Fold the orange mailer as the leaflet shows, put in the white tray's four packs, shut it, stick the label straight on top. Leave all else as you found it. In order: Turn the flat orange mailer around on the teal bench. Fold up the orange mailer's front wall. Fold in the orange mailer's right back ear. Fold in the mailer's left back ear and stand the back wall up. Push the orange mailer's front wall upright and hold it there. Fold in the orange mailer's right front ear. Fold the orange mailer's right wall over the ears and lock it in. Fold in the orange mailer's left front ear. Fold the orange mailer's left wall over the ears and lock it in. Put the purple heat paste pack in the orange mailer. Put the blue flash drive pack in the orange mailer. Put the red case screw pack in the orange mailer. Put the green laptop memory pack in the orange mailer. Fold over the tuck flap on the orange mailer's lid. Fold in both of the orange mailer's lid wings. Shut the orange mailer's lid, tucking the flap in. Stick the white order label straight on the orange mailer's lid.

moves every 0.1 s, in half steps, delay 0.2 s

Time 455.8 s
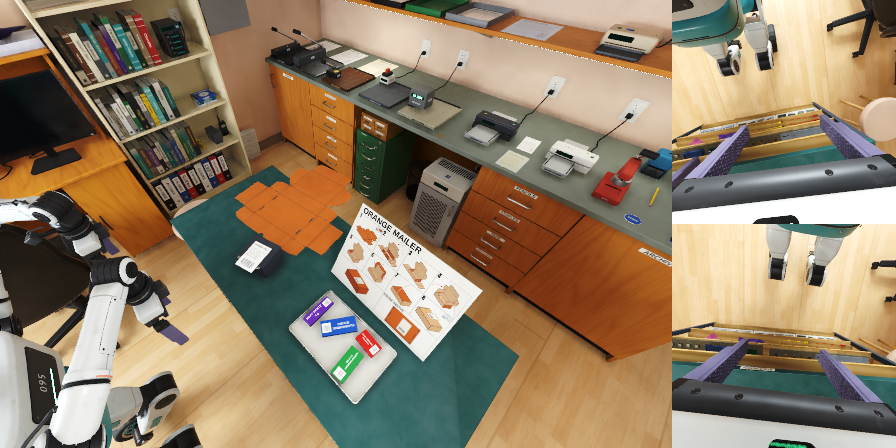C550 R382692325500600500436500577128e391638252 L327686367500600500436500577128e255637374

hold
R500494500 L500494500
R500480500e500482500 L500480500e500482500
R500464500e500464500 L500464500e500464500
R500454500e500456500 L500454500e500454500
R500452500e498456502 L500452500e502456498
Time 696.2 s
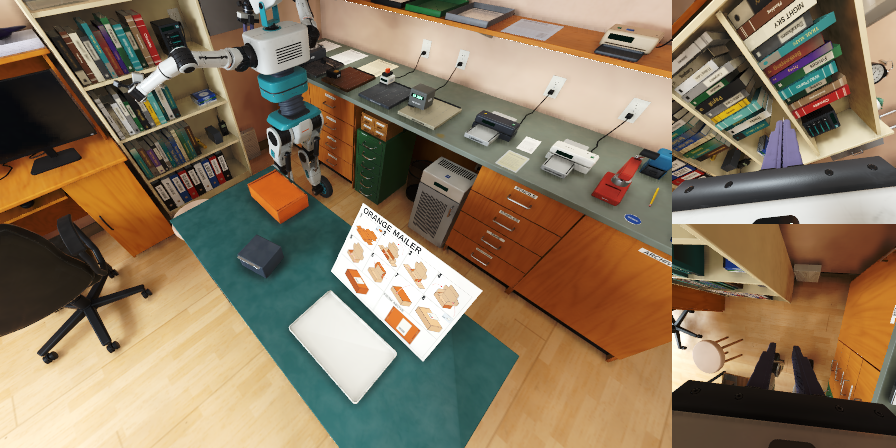C550 R354664778481598490573521565030e442599795 L235660644458514590527408528000e331618588

B500500506
B499500511
B500500517
B500500524
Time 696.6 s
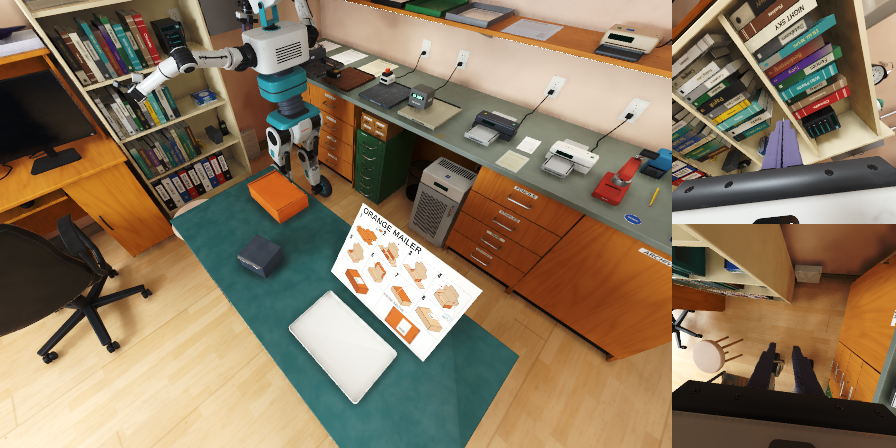C550 R352664777481598490572521566030e440599796 L236660641457514589527408528000e332618587

L500500498 B500500530
R498500498 B499500535
B499500540
L500500498 B499500546
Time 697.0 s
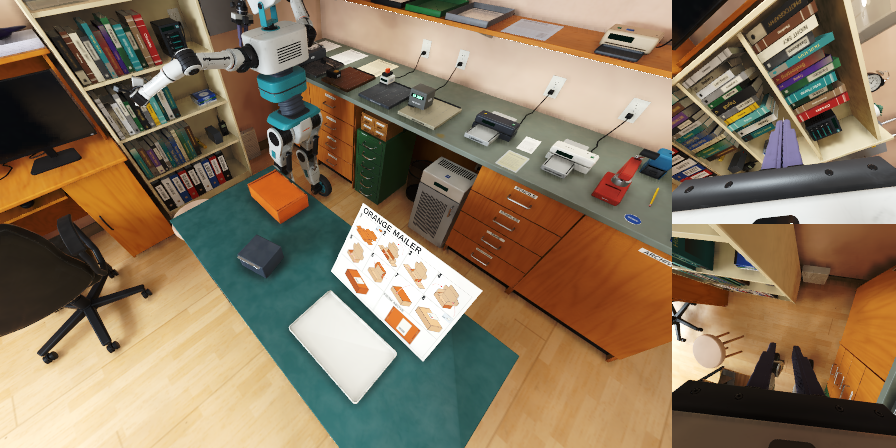C550 R345664770482598488566521572030e430599797 L240660625449514585524408530000e341618579

B500500551
B500500556
B499500560
B498500564
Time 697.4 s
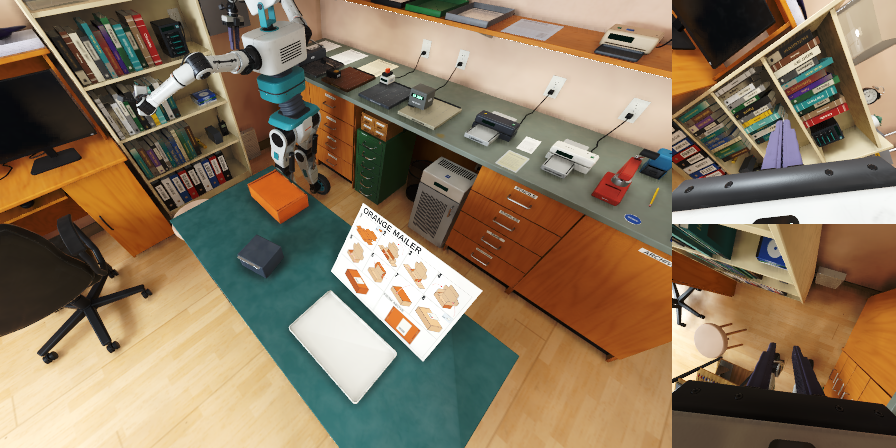C550 R332664757484598485555521581030e412599796 L251660597437514576519408534000e358618567

L502500498 B498500568
B499500571
B499500575
B499500578
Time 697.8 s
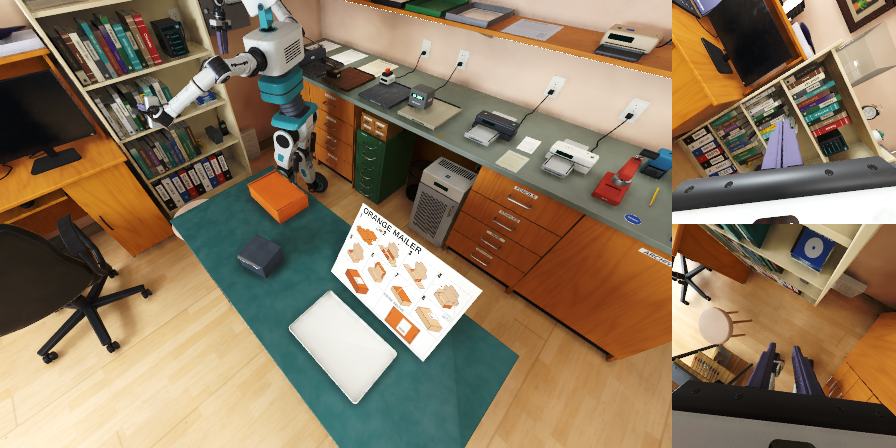C550 R319664736487598483537521591030e390599791 L273660563423514562512408537000e383618556

R500500498 B499500580
B499500581
L500500500 B498500583
B498500584
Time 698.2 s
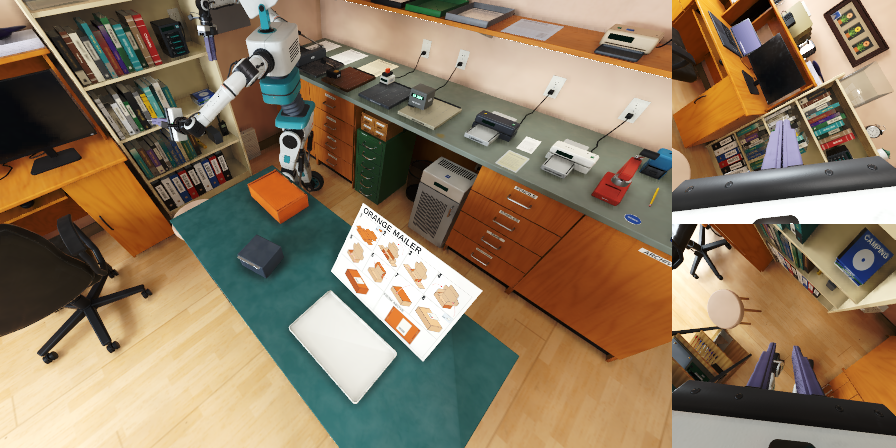C550 R310664709492598480514521597030e365599779 L306660530410514541503408539000e415618549

B498500585
B499499585
B499499585
B498500584
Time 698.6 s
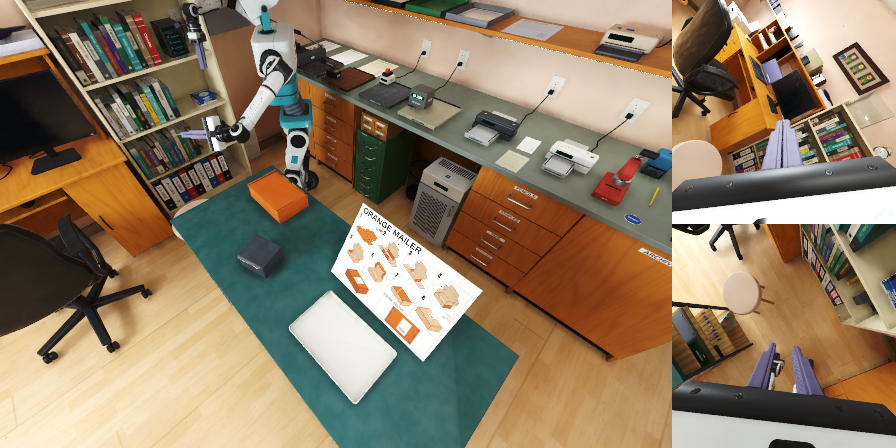C550 R307664678497598479489521597030e343599760 L350660504402514517493408538000e450618551

L500500500500498500500 B498500583
B499500581
B499500580
B499500577
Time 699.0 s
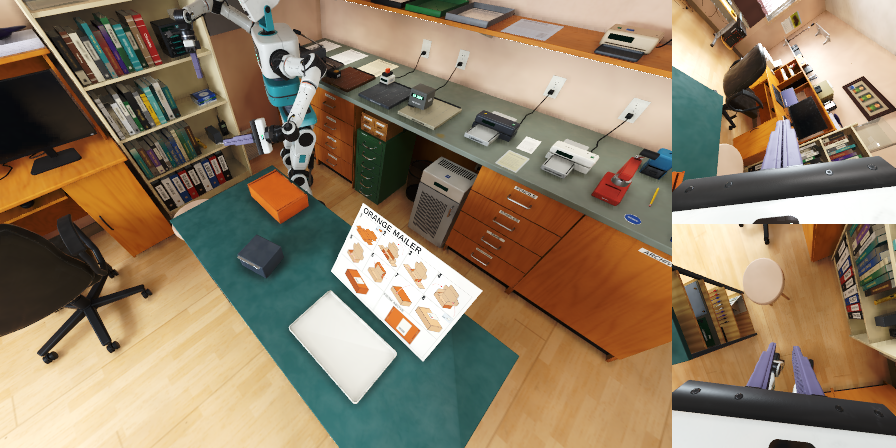C550 R313664649503598479465521591030e326599737 L398660491401514491484408535000e483617562

B499500574
B499500571
B498500568
B498500564
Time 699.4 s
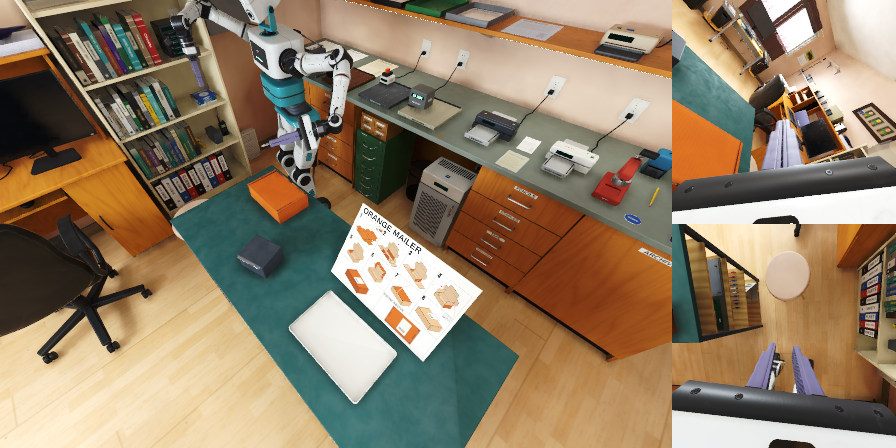C550 R324664624508598480445521581030e317599713 L442660489406514469476408530000e509617578

B499500560
L498500500 B499500555
R498500500 B499500550
B499500545
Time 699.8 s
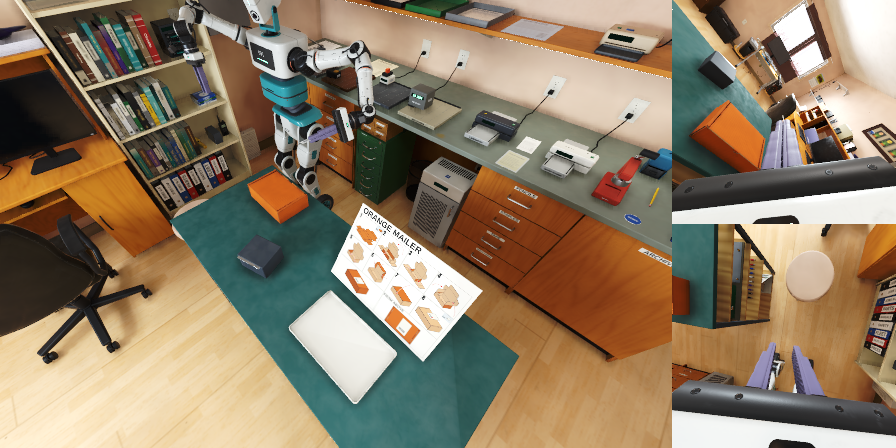C550 R337664606511598482431521569030e314599692 L478660496413514452471408525000e527617595

B500500540
L498500500 B500500535
R498500500 L496500500500502500500 B500500529
R498500502 B499500523
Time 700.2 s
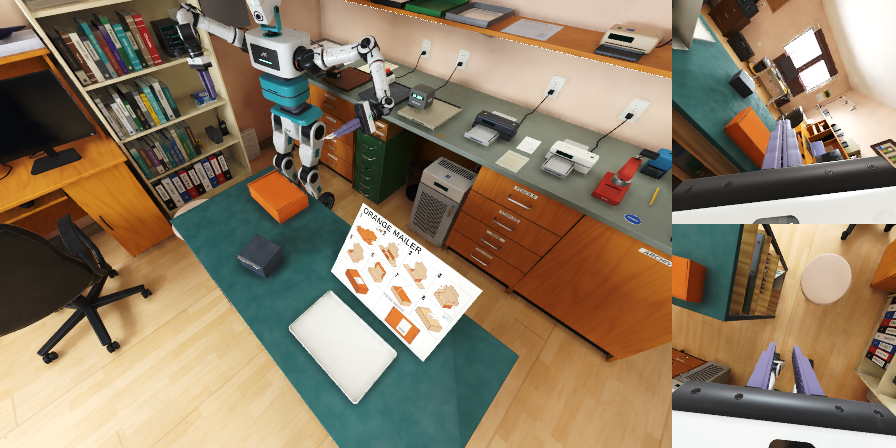C550 R348664595513598483422521559030e313599678 L502660504421514441468408521000e537617608

B499500517
L498500498 B500500511
hold
hold
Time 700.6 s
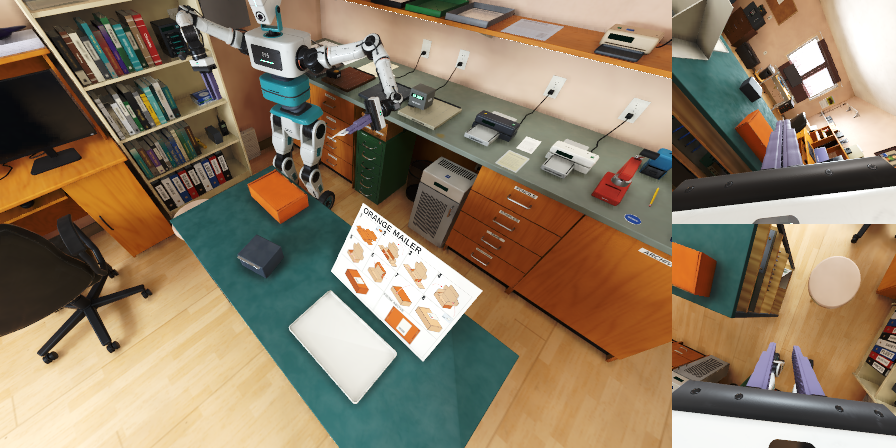C550 R352664591514598484420521556030e314599672 L510660508423514438467408520000e541618614

hold
R500500502 L500498502
hold
hold
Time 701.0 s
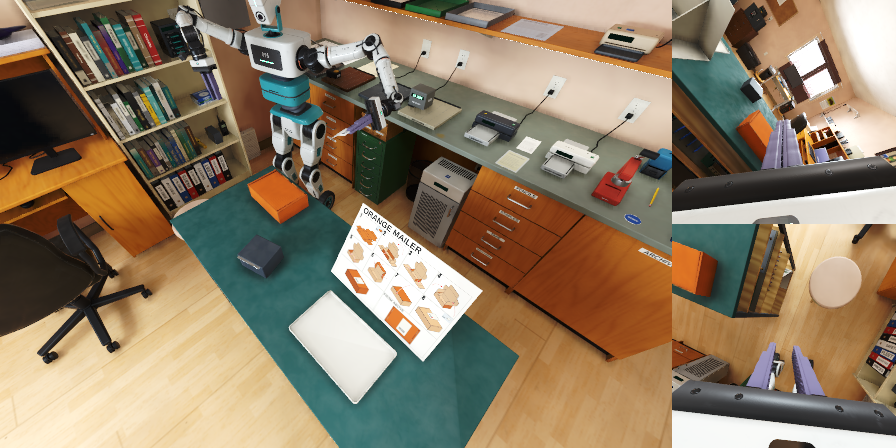C550 R352664592514598484420521556030e314599672 L510660508423514438467408520000e541618614

L487502487500498500500
L472502472500494500500
L449506451500488500500
L432506433500484502500
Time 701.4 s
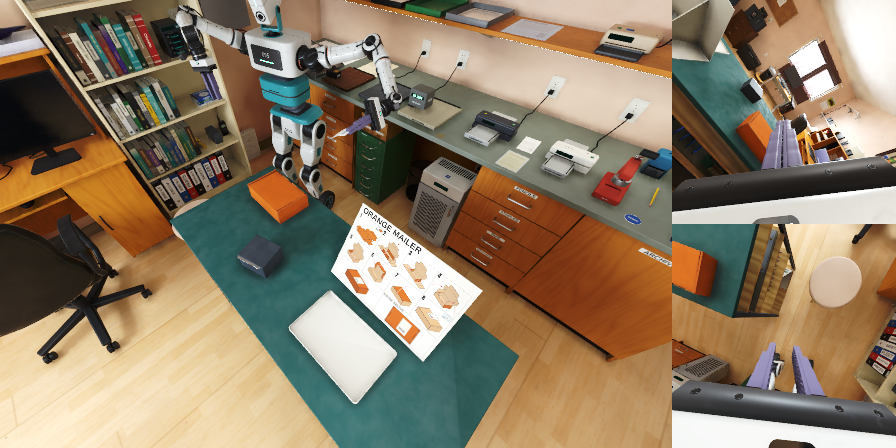C550 R352664592514598484420521556030e314599672 L507660505424514436467408519000e541618613

L425506425500482502500
L425506425500482502500
L425508425500480500500
L425508425500480500500
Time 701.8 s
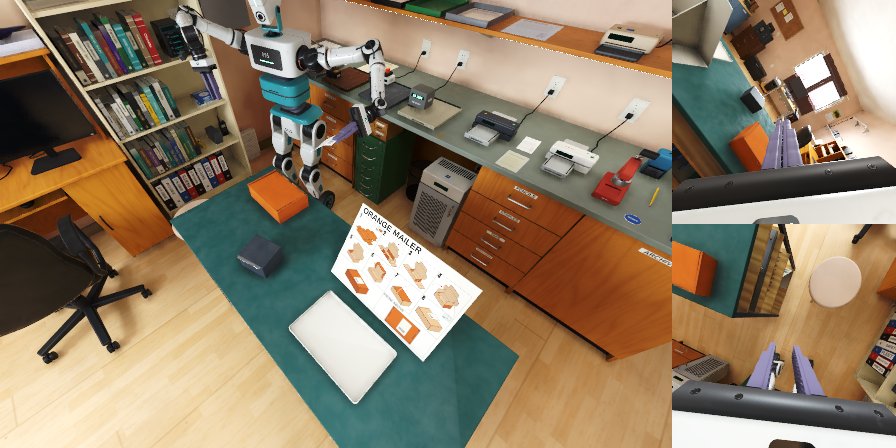C550 R351664592514598484420521556030e314599672 L491662490432513428466407515000e540623608

L427506425500482502500
L427506425500482502500
L425506423500480502500
L425506423500480500500
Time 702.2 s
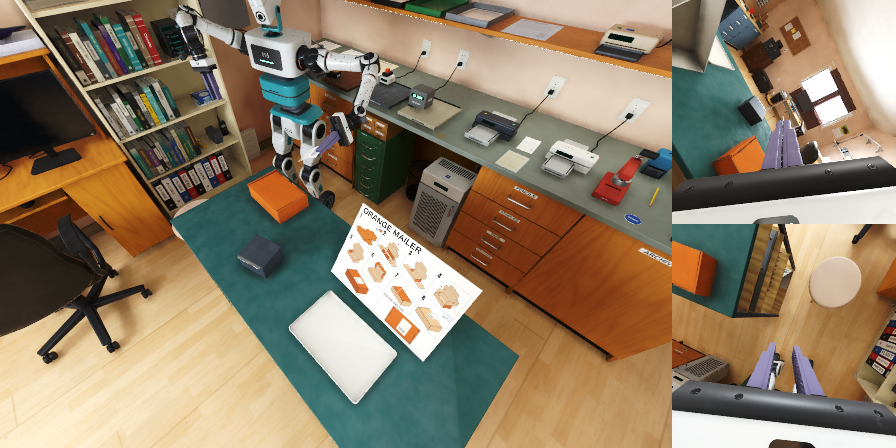C550 R352664592514598484420521556030e314599672 L475663474442513419465407511000e536635597

L425506425500480500500
L426506429500482502500
L433516450500480502500e433582452
L440520472500476502500e440582470
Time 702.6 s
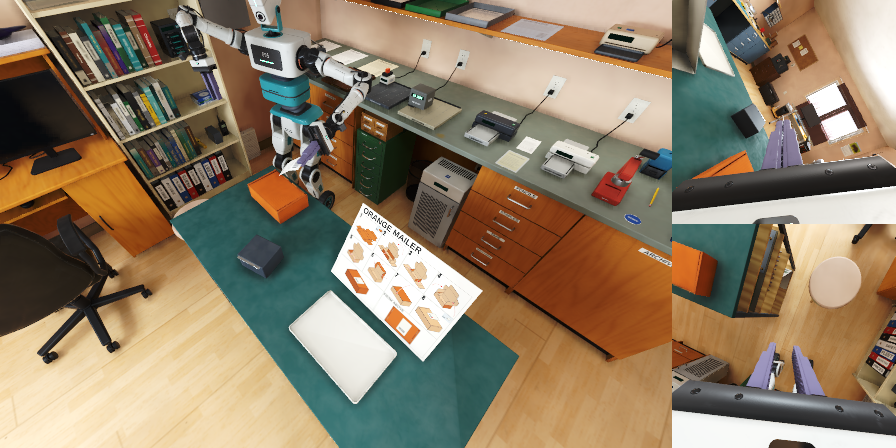C550 R351664592514598484420521556030e314599672 L459665458453513412465407505000e525650583

L454528497500466502500e441594486
L465526516500458502500
L474530534500452504500
L477532549498452504500
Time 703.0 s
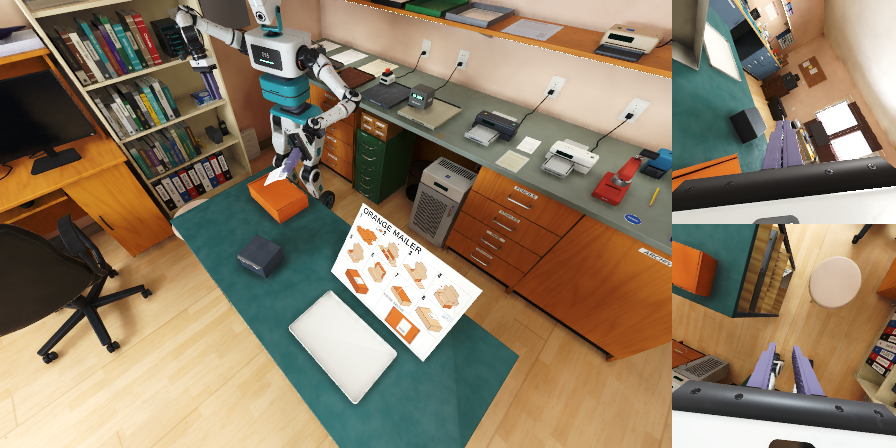C550 R352664592514598484420521556030e314599672 L448671456475513404465406497000e512669579

L476536557498454504500
L476538559500454504500
L474540560500454504500
L472538560500454502500
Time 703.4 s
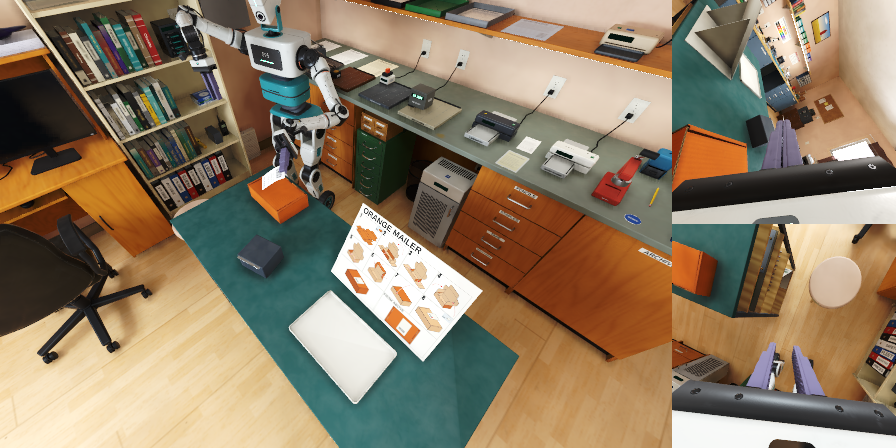C550 R352664592514598484420521556030e314599672 L443678468509512401472405486000e495685580

L472538560500454502500
L472538560500456502500
L475534552500460502500
L479526543500466502500
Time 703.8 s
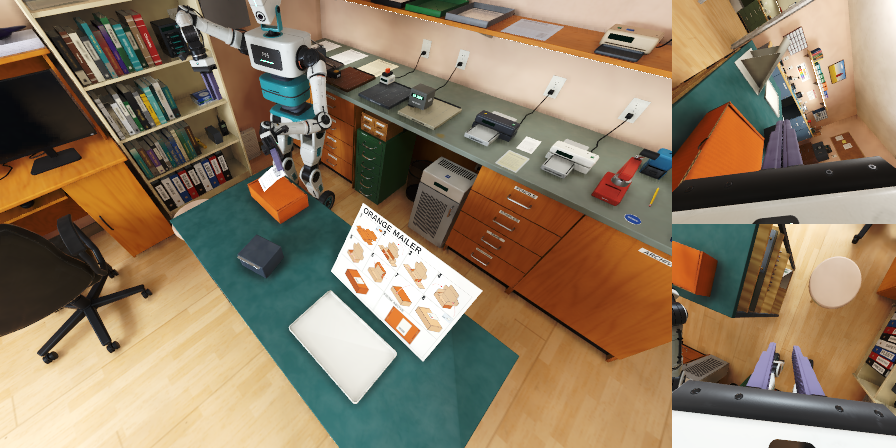C550 R351664592514598484420521556030e314599672 L438687481541513409480405478000e473693582

L486520533500476502500
L490514523500484500500
hold
L498502502
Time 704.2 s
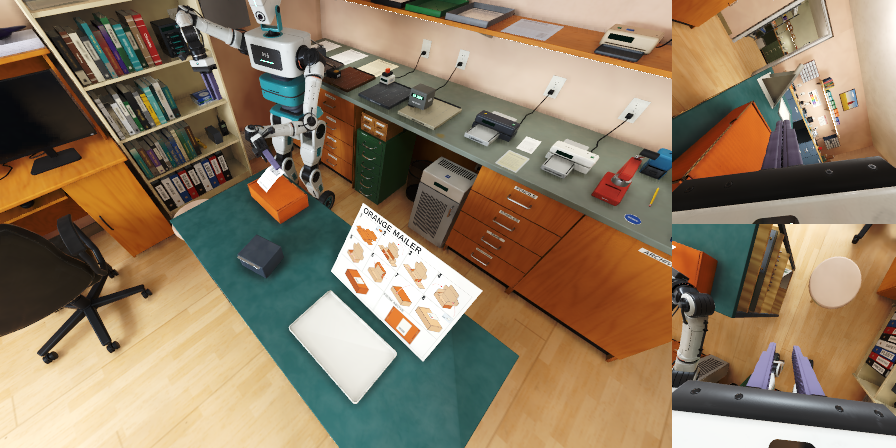C550 R351664592514598484420521556030e314599672 L435691489557513419486404475000e459693583

hold
hold
L500514498
L500528498
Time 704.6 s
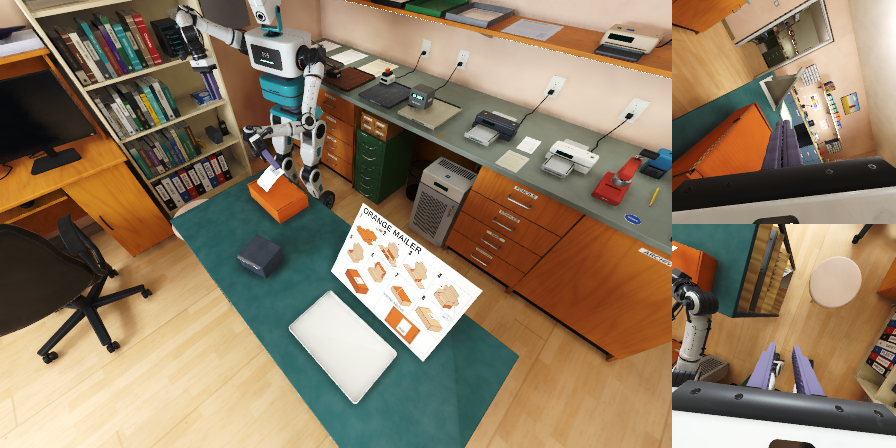C550 R352664592514598484420521556030e314599672 L435691489558513420486404475000e458693583

L498532498
L498526498
L500526500
L504528504
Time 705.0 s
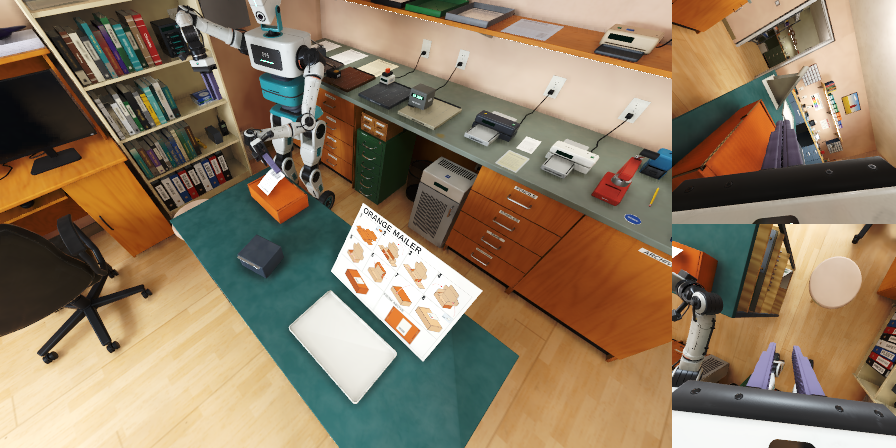C550 R351664592514598484420521556030e314599672 L434698488558513420486404475000e458694584

L508530507
L509532509
L509532509
L506530504
